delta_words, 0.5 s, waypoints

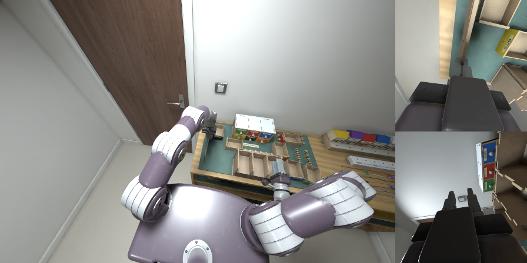R 440 695 295, 19 -3 98, -4 100 4, 30. L 77 806 540, 0 100 0, 98 0 -20, 6. Base. Camera 965, 0 81 59, 100 0 0

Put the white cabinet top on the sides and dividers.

R left 107 up 65 away 43 tipaway 5 ccw 39 tipleft 1 L right 6 up 24 near 5 tipaway 8 ccw 6 tipright 5 close 5 B500500500
